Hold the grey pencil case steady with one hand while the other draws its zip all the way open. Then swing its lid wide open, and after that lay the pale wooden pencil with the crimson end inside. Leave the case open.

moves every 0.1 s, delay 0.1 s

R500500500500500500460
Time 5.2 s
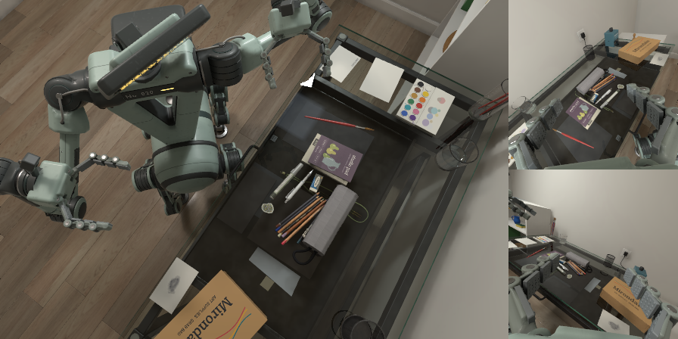C572 R435650292599507485485494401116e361730301 L530652359521550416403504478116e551691447

R505503499500499501460 L501501497500501499500
R514506496500498504460 L501503492501502497500
R526512493501496507500 L502505483502503495500
R537518489501495511460 L504508475503504493500
R544521487501494513466e519486487 L506510469504506491500
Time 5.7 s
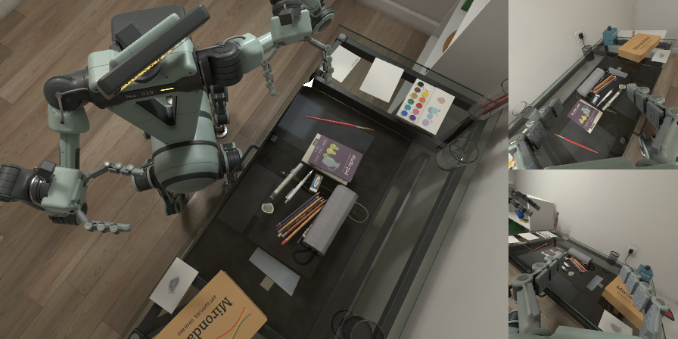C572 R444655290598515490491494401097e363729299 L531654354521550416402510481116e553690445

R546521487501494513500e524485487 L505511466504507489500
R546522488500494513500e524484488 L505511464504507489500
R545522487500494513500e525482489 L505510464504506489500
R545522487501494513500e527480490 L506511464504506489500
R546522487501493513500e529479491 L506511464504507489500
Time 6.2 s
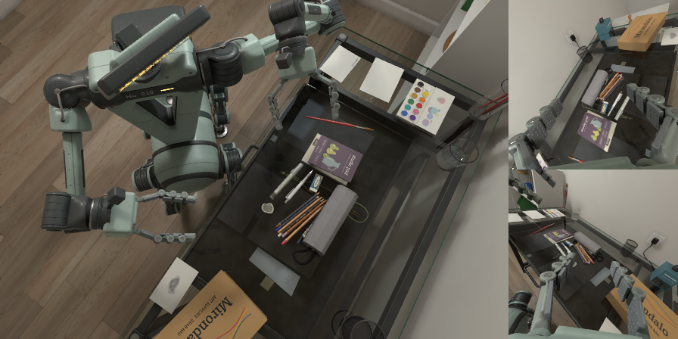C572 R470667283592540502505494400070e376720293 L534660334521554418405531495116e559684437

R546521487500494512500e530480493 L506511464503506490500
R546522487500496510500e531483496 L506511464503505491500
R546521486500497507500 L506511463502504493500
R547521486500498504500 L506511462501503495500
R546521487500499503500 L506511463501502496500
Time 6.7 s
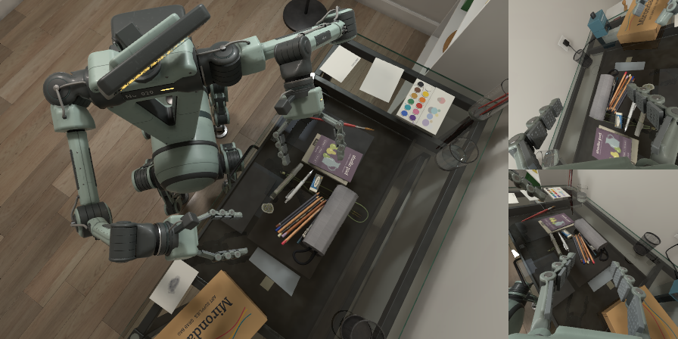C572 R496679275582556512516498401070e393709289 L538667313522556420411546507116e566678423

R546521486500500503500 L506511463501502497500
R547521486500500503500 L506511462500502497500
R547520486499499503500e535486509 L506511462500502497500
R546520486499499502500 L506511464500501497500
R546520487500499502500 L506510467500501497500
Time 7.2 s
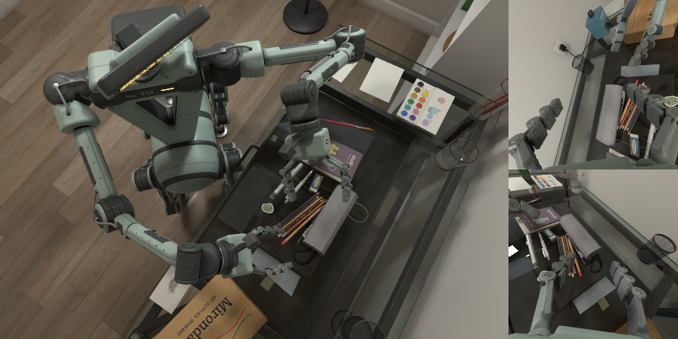C572 R522691268577562515520499402070e411701292 L541673292522556420415551512116e570677405

R538517489500500502500e527474509 L504507474500501498500
R527511492499501502500e520476507 L503505483500501499500
R515505494e513486505 L502502490
L501501496
R501500499
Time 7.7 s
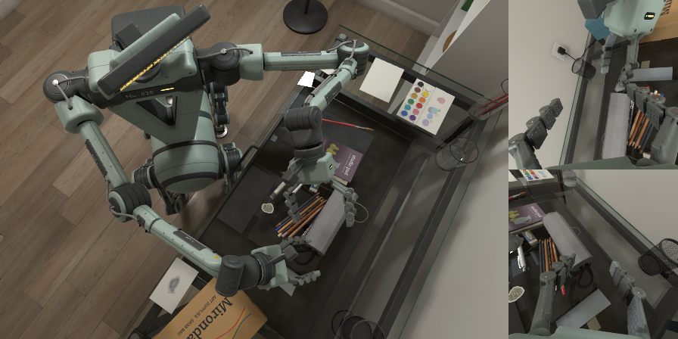C572 R537698263575565516521500402070e425689297 L543676282522556420416553514116e571678395

L500500500
R501500500
hold
hold
R503502501 L501504499
R506507501 L502512497
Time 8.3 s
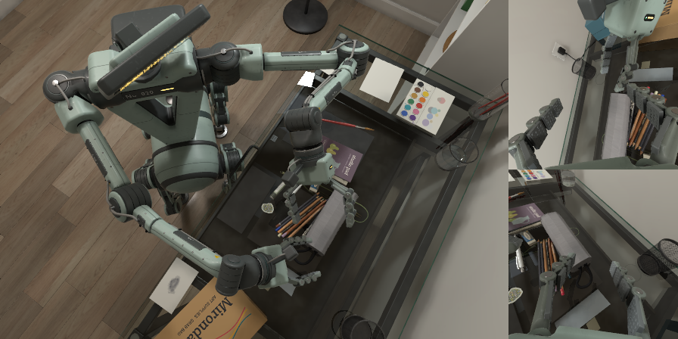C572 R537698263575564515520500402070e425689297 L543676281523556420416553513116e571678395

R511513501e505497503 L503524495
R514517500e508494504 L503535493
R513515500 L504541492
R509513501 L504543491500501500500
R505510500 L504542491
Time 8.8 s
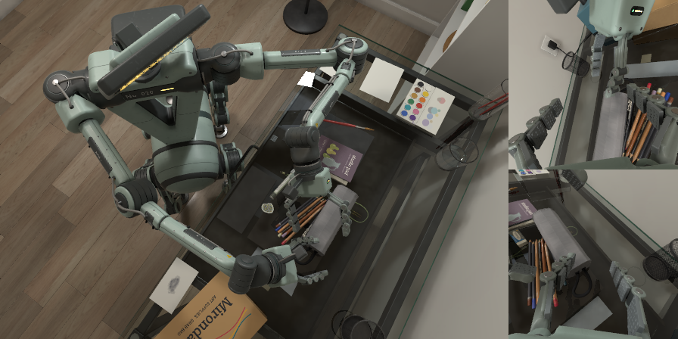C572 R544705264575564515520500402070e429688300 L544694278523556420416553514116e571680398

R503507500 L505539491
R501505500 L505531491
R501504500500500500500 L504522491
R501504499 L504513492
L503507494
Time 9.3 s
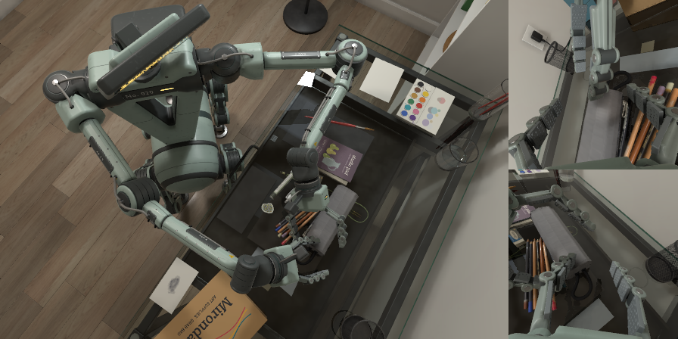C572 R544707264575564516521500402070e430688300 L547711273522556420417553514116e571682398

L503503499
R501504499 L505501505
L510500513
L515501521
L520501527
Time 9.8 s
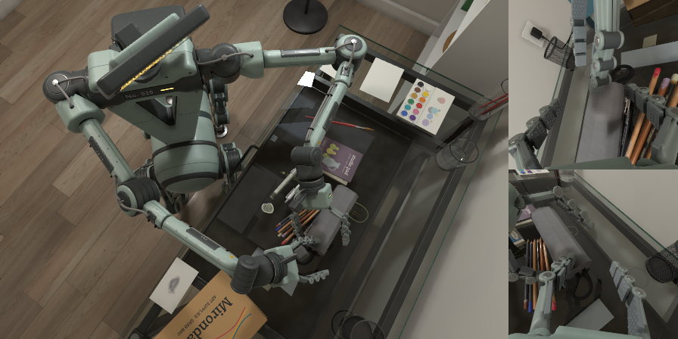C572 R544707264575564516521501402070e430688301 L550712276522556420416553514116e571681401

L522501531501500499500
L524500533e489486544
L524501534
L523501532e483477539
L521502529e481463531
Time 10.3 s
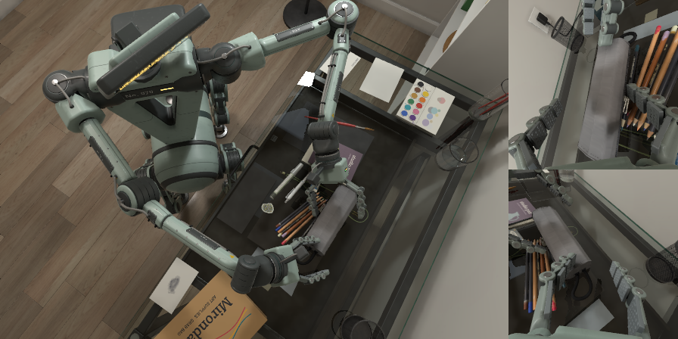C572 R545707264575564516521501402070e430688301 L562712293522556420417554514116e565673424

L519500526e480457523
L517500523e480457516
L515500521e481461511
L511500514e486472506
L505499507e492483501
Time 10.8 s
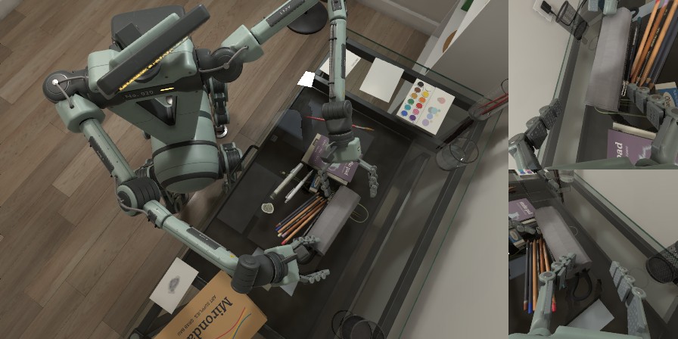C572 R545707264575564516521501402070e430688301 L572712307523556420417554514116e554651436

L499497502e495488500
L494493501500501501476e493484498
L491489501501502502500e486467493
L492487503501503503500e474443481
L496490505501504504500e463426462
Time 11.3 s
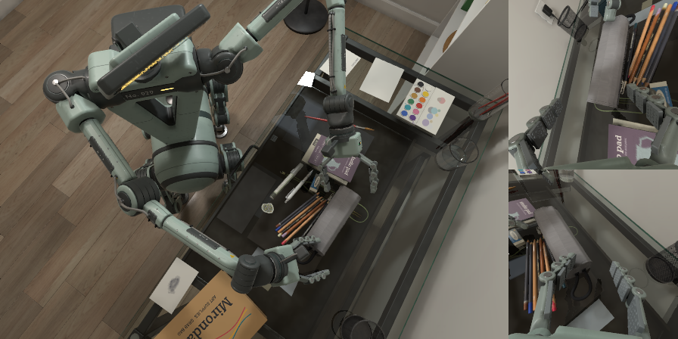C572 R545707264575564516521501402070e430688301 L570707309520557420416552516113e549640435

L498492502501505504500e457424442
L498490498500506504500e468451453
L497492500501506504500e486483483
L500493504502507506500e497498501
L500491506503510508500e499499500
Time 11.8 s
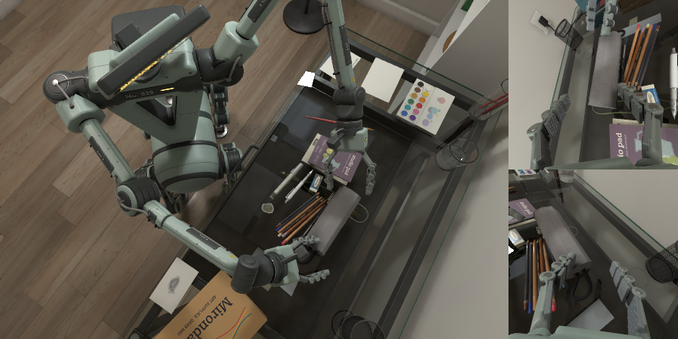C572 R545707264575564516521501402070e430688301 L568702310507560420414545526092e532611415

L502493507504511510500e503499493
L504498506504512511500e511504489
L506504504504512511500e519512489
L508508502504512510500e524518491
L507508500503510508500e523518494
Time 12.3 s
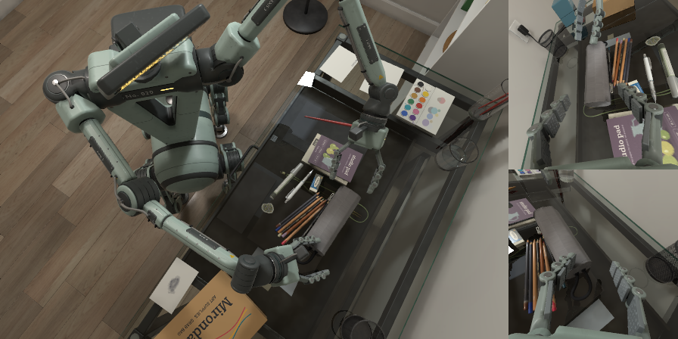C572 R545707264575564516521501402070e430688301 L570701313477564426416525548092e536612412

L505506500501506506500e517514497
L503504501501503503500e510509501
L501502500e506507504
L500500499500501500500
hold
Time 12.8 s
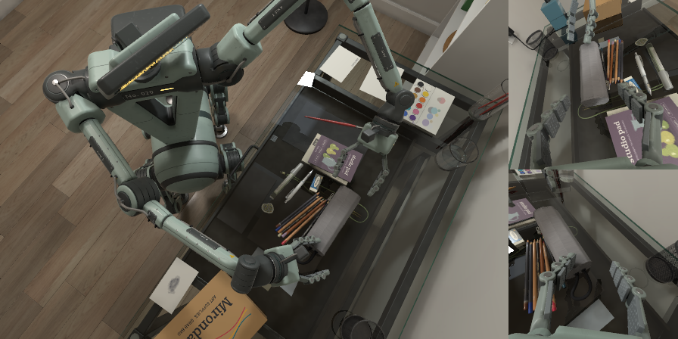C572 R545707264575564516521501402070e430688301 L572703313466564431419518556092e545620411

hold
hold
L497505492503500501500
L494509484508500501500e503498481
L491512477512500501500e505499473
L488514473514501501500e506501467
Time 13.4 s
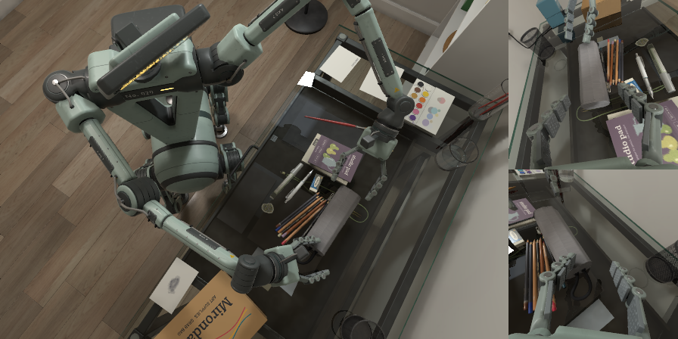C572 R545707264575564516521501402070e430688301 L570705310465567435419514557092e546620406

L488516473513501501500e508505469
L489516477510500501500e506506472
L491516484505500500500
L493515489
L495512493
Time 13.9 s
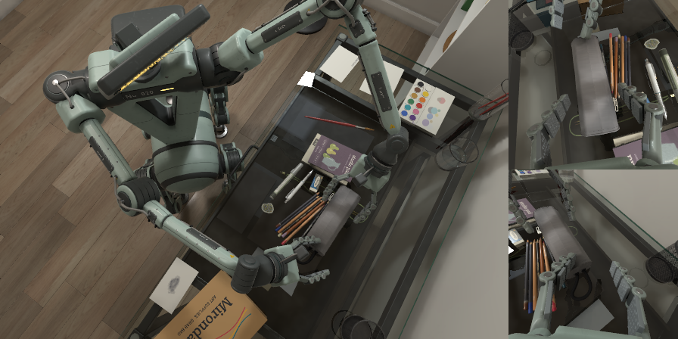C572 R545707264575564516521501402070e430688301 L564713297463579451420500560092e549622390

L497509495
L499505498
hold
L500500500
L500501499500500500479
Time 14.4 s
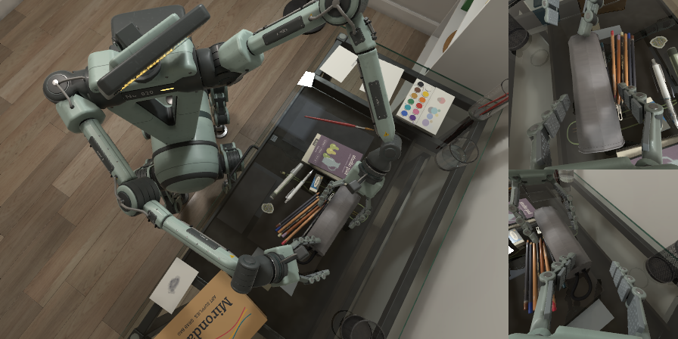C572 R545707264575564516520501402070e430688301 L562717295463579450420501560092e550623388

hold
hold
hold
hold
hold
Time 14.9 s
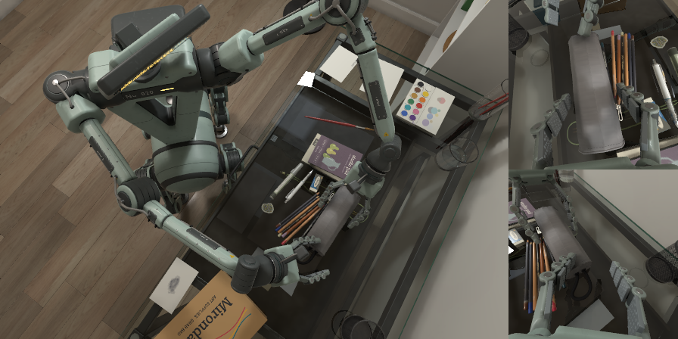C572 R545707264575564516521501402070e430688301 L562717295463579450420501560082e550623388

hold
hold
L501500501
L503500503
L505501506
L509501511
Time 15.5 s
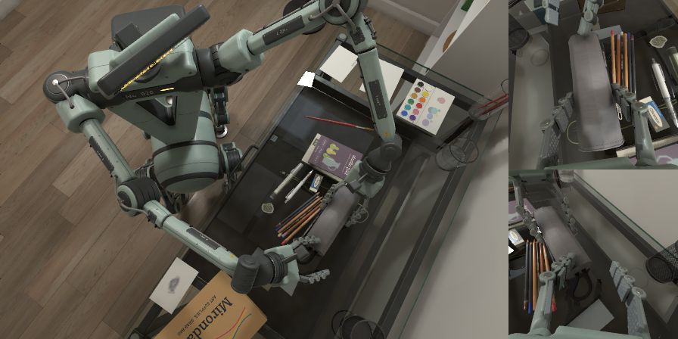C572 R545707264575564516521501402070e430688301 L563717295463579450420501560071e550623389

L512501516
L513501517
L512501516
L509501512501500500500
L506500507501500500519
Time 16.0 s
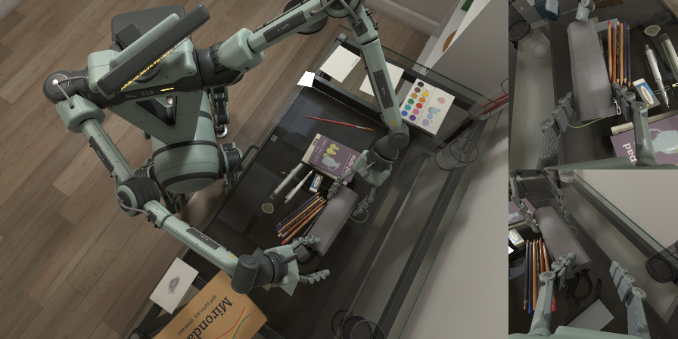C572 R545707264575564516521501402070e430688301 L569717303463578450420501560071e551625395

L502498502e498497499
L502494501500500500500e497496499
L502489502497500502500e500500507
L503485504494500505500e503505515
L504486505493500506500
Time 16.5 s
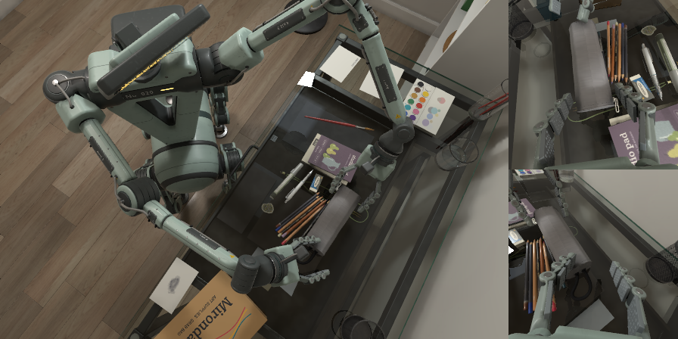C572 R545707264575564516521501402070e430688301 L570714306462577448420501559088e551624397

L504490504494500505500
L502495502
L501499501499501501500
hold
hold
